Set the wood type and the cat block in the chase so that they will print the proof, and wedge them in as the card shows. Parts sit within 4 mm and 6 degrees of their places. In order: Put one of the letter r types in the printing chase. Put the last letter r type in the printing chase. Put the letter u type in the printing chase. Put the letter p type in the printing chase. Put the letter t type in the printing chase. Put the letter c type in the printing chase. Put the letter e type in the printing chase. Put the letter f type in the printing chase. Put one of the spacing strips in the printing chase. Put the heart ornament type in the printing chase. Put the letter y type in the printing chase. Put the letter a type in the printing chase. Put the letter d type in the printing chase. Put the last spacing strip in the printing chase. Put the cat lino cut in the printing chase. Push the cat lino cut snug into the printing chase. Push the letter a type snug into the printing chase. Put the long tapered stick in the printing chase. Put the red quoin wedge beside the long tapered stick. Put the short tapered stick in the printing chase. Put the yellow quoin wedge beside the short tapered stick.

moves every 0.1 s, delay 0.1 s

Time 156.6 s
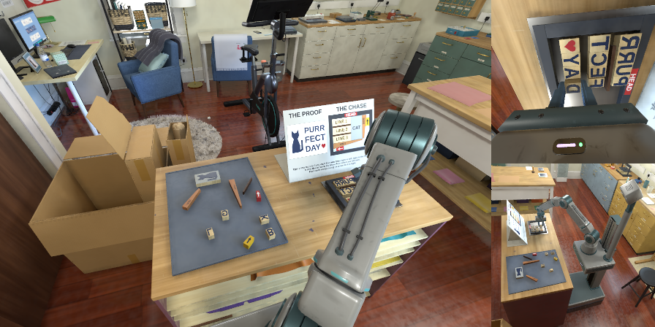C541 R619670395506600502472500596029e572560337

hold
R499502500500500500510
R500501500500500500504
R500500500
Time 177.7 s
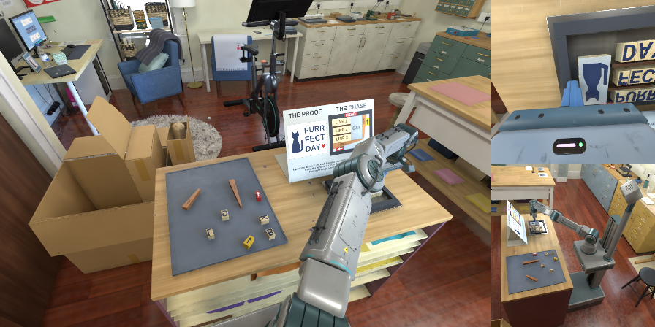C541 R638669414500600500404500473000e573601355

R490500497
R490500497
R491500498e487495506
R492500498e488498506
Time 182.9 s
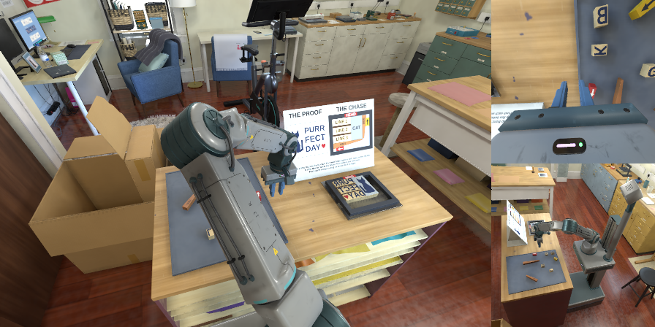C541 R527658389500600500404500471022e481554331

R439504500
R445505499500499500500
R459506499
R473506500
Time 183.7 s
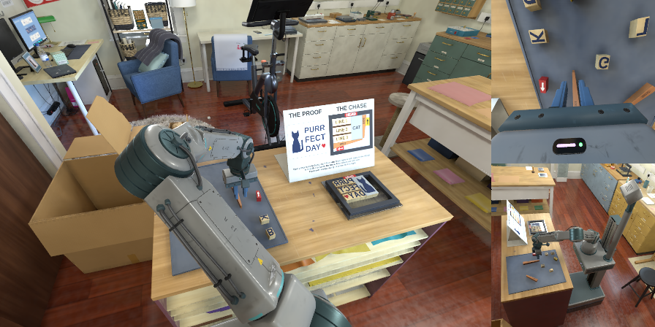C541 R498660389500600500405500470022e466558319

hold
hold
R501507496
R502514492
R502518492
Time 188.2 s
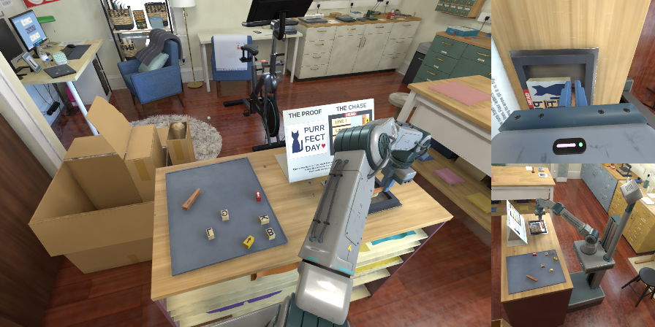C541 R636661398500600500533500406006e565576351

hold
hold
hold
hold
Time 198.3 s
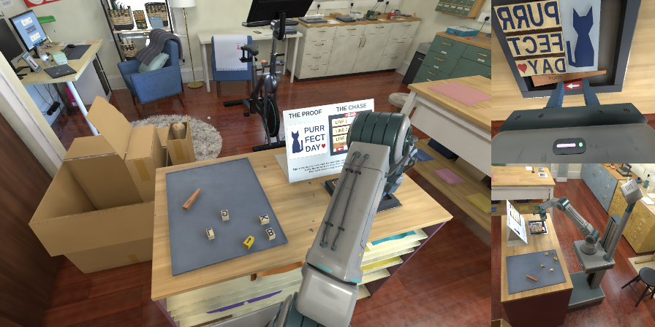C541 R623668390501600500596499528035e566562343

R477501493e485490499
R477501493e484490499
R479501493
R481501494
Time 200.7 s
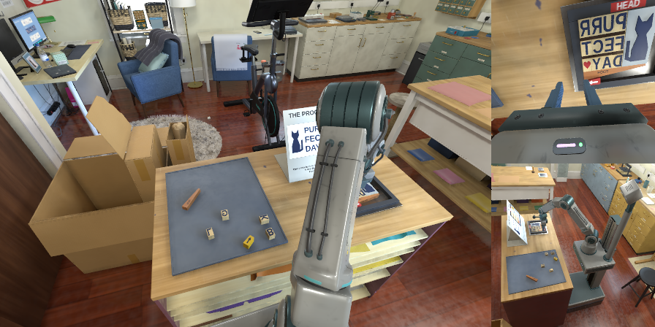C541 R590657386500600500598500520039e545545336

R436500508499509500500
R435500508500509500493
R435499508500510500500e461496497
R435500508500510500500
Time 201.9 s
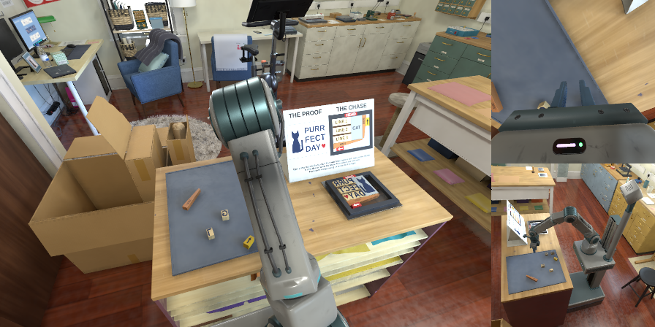C541 R511657397500600500598500479024e501543330

R435500509500509500500
R435501509500509500500
R436501508500509500500
R437503508500508500500
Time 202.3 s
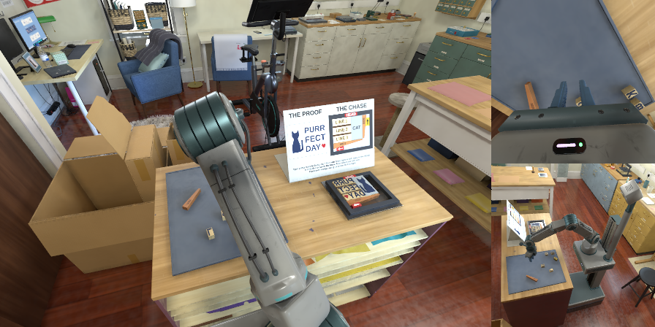C541 R484657401500600500594500466024e487549329

R440504508500506500500
R446506507501504501500
R460506505501502501500
R473505503
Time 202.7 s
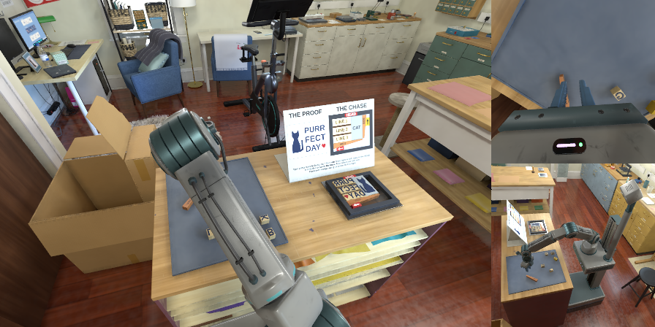C541 R460659404500600500591500459024e476557329

R487503502
hold
R500500500500500500500
hold
hold
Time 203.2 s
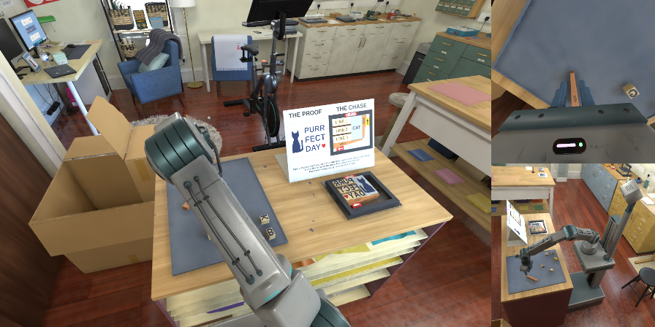C541 R455660405500600500591500459024e473561330

R501507504
R503514507
R503519508
R502518506
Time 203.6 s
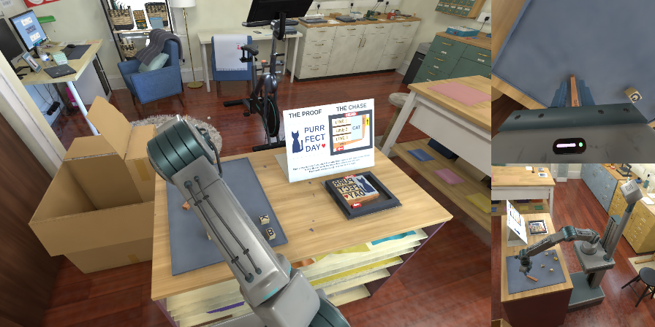C541 R456664407500600500591500459024e473563331

R501517502
R500516501
R500513500
R500508500
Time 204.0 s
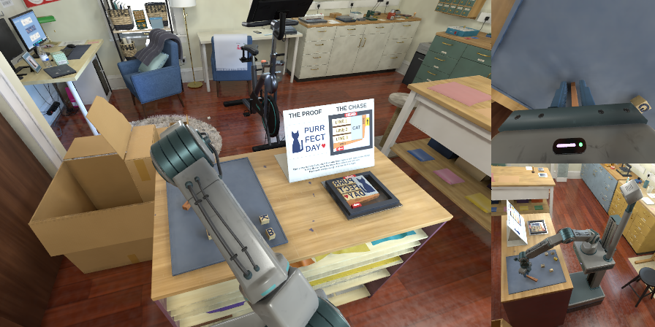C541 R456671408500600500591500459024e472567334

R500504499
R500502500500500500476
R500501500e497502499
Re498501499
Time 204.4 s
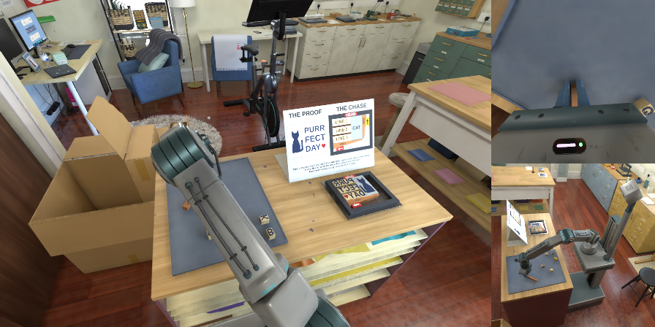C541 R456673408500600500591500459009e472568335

hold
R501499500
R501495500
R500489500
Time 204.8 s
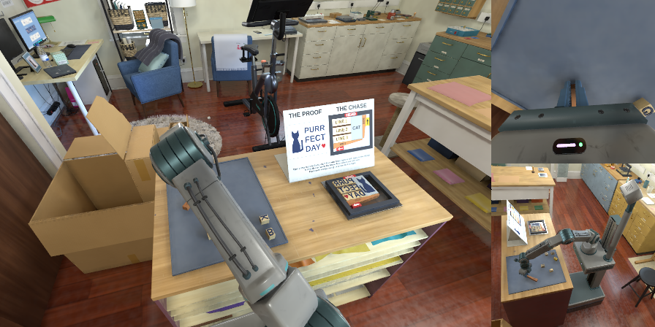C541 R456673408500600500591500459009e471569335

R500482500
R501477500
R509478500500504500500
R519482499500508500500
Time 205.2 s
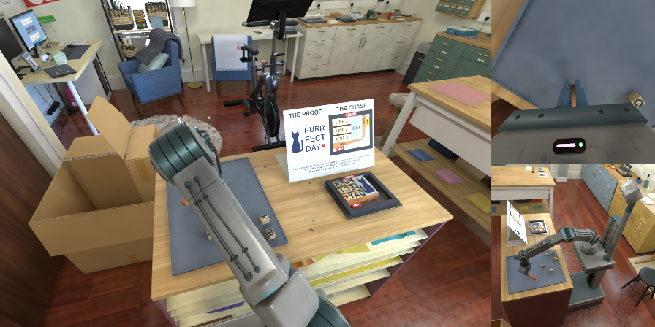C541 R456665408500600500591500459009e473565333

R535486498500515500500
R548490497500521500500
R559494496499525500500e515485499
R564497497500527500500
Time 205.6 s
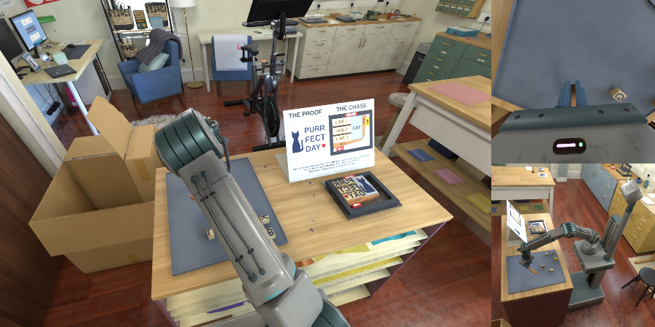C541 R472660407500600500579500438009e477558331

R566499497500528500500
R566500496500528499500
R567500496500528499500
R566500496500528500500
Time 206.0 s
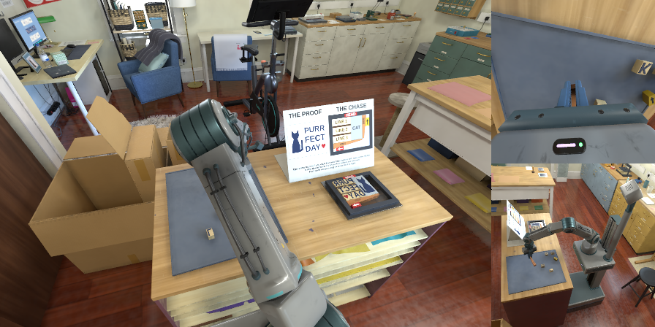C541 R499660405500600500548500413009e485554332

R566500496500528500500
R567500496500528500500e519502512
R566499496500529499500
R566500496500528499500
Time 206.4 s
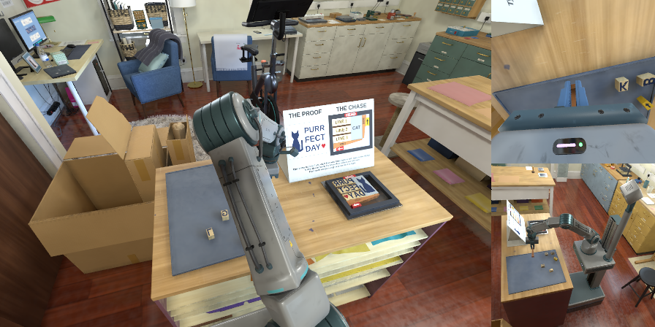C541 R526660403500600500510500401009e493552337

R566500496500528500500
R566500496500528500500
R566499496500528500500
R565500496500528500500
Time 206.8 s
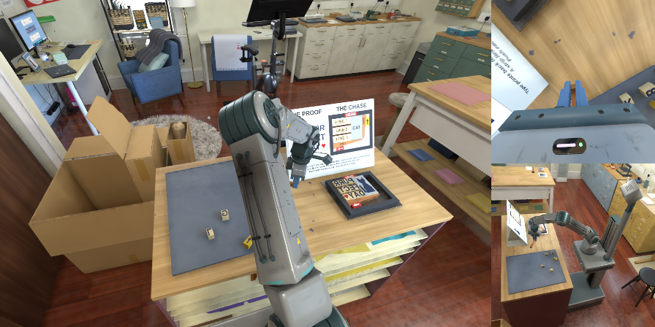C541 R550660401500600500475500403009e503555343

R567500496500528499500
R566500496500528499500e532518519
R566500496500528500500e534520518
R566501496500528500500
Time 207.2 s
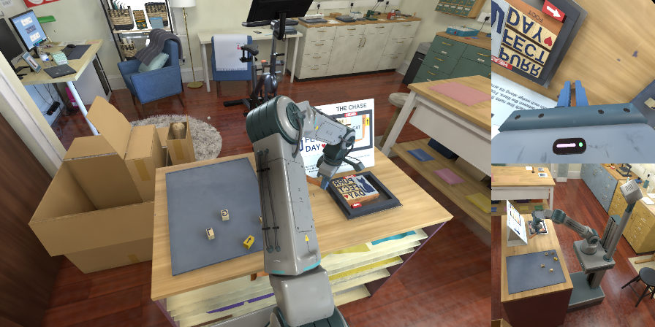C541 R581660399500600500435500424009e517561351

R566501496500528500500
R566500496501528499500
R566501496501526499500
R565502496500524500500
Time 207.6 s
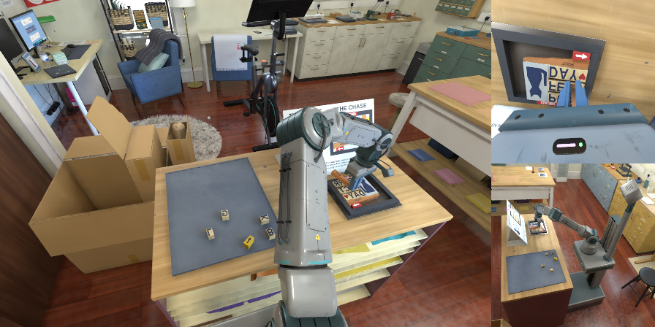C541 R608660397500600500410500456009e534570356

R562503496500518500500
R555504497500512500500
R541504497e536522498
R527504498501502499500
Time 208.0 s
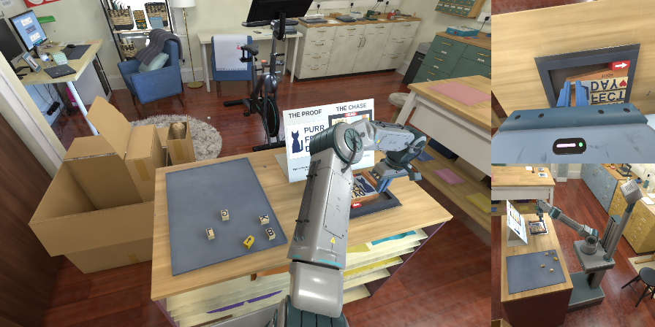C541 R632661396499600499402499478009e554580357

R513502500501500499500
R504500500
hold
hold
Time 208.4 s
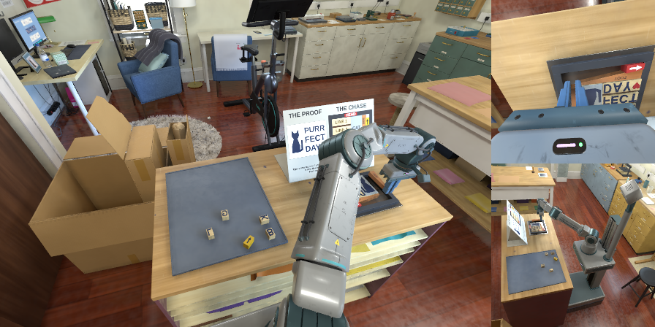C541 R637662395500600500402500478009e561584357

hold
hold
R500507499500501500500
R499514498500502500500
R499518498
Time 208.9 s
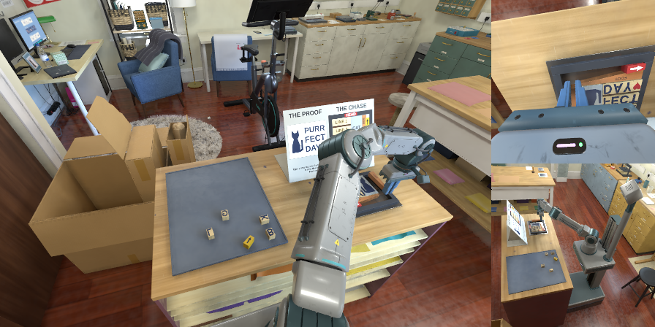C541 R637663395500600500402500479009e561584357

R500516500
R499513500
R499511500
R497508500
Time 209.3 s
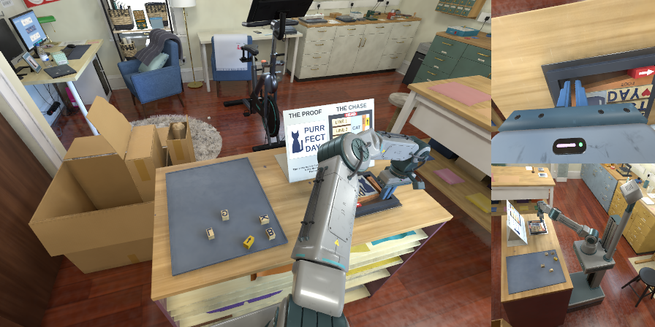C541 R637669395500600500402500480009e561587358

R497506500
R498504500
R499503500500500500510
R499501500500500500506
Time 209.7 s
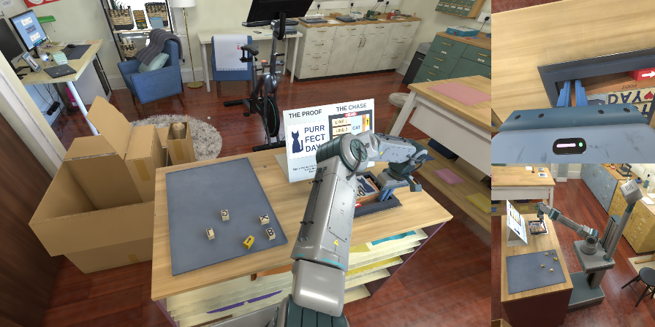C541 R636672395500600500402500480009e560588358

hold
hold
hold
R500495500
R500490500
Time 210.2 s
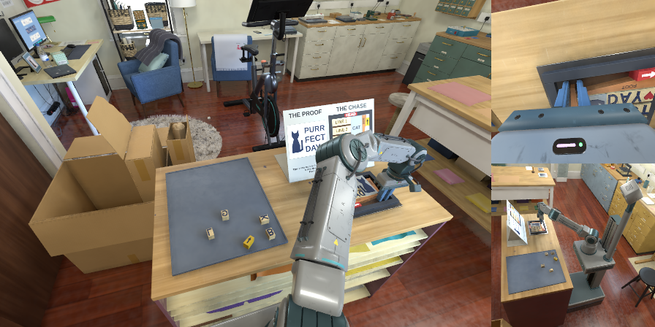C541 R636672395500600500402500480015e560588358

R500482500
R499478499
R492476497500498500500
R482478494499496500500
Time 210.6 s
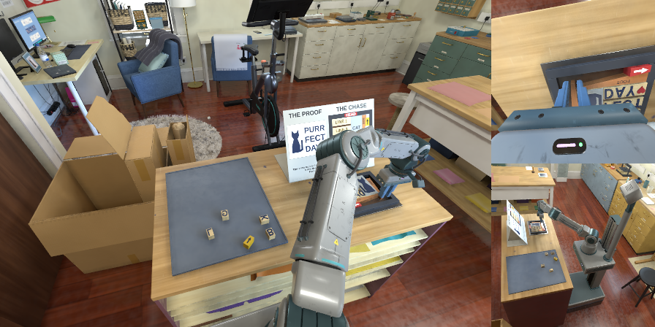C541 R636666395500600500402500480015e559584357

R468480489499494500500e466474500
R456484484499492500512e455470498
R445490480499490500500
R440496479498488500516
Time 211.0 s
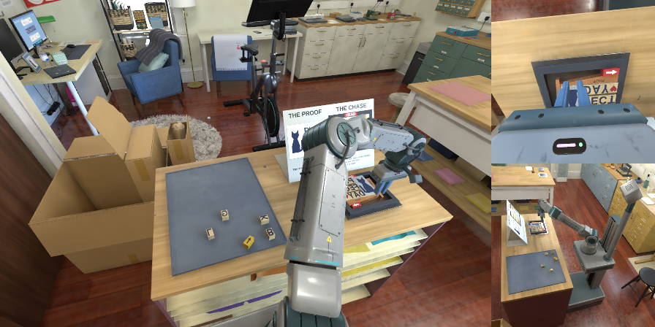C541 R624658391500600500404500472023e547574357

R438499478498488499500
R438500478498488499512
R438499477498488500500e451473481
R439499477498487500500e454476478
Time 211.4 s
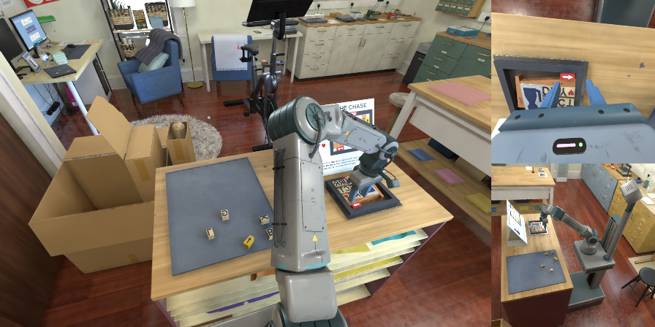C541 R602657383502600498409501458050e526560351

R439500478498487499500
R438500478498488499500
R438499478498488500500
R439499478499488500500
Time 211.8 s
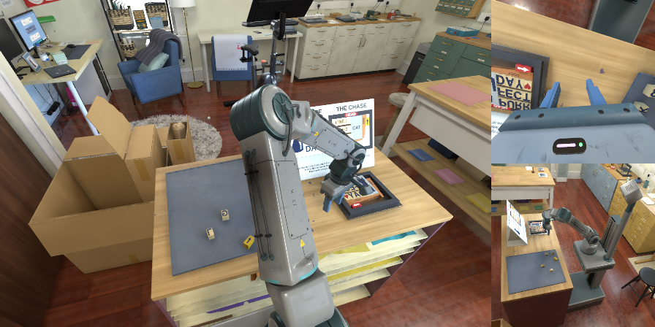C541 R577657374503600497418501443051e507550340

R439500478499488499500
R439500478499488499500e464486462
R439500478498488499500e466488461
R439500478498489499500e470489459
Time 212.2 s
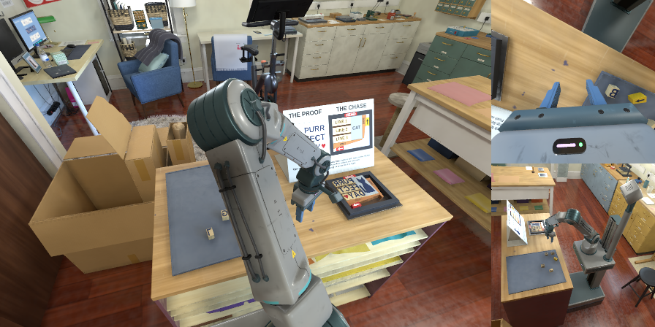C541 R548657364505600496431501428051e493542325

R439501478499489499500e474491458
R439502479499490500500e475494459
R443503480499492500500
R449505482499495500500
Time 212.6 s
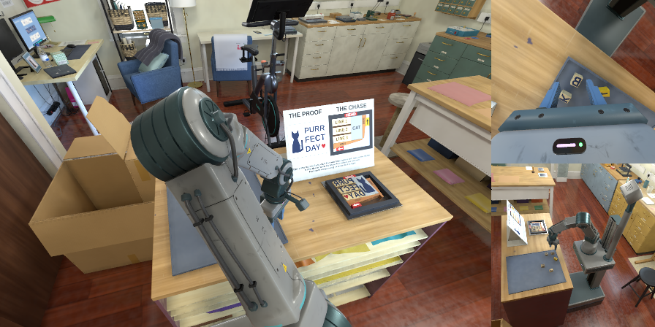C541 R523658356507600495443500418051e481538307

R462506486
R474506491
R487504496
hold
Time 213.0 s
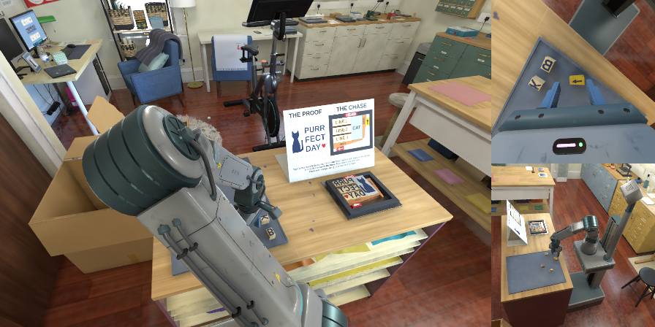C541 R507660350508600495446500416051e475539298

hold
hold
hold
R500510499
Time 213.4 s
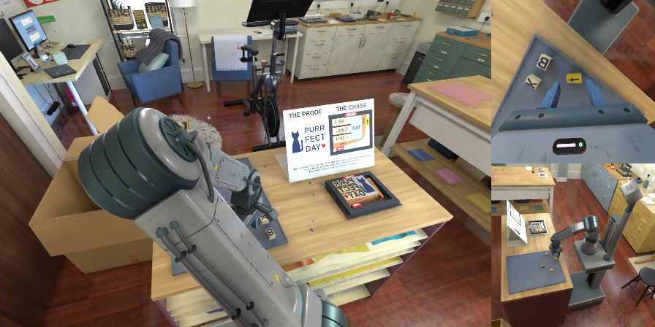C541 R505660349508600495446500416051e474539297

R500520499
R500522499
R500516499
R500509499
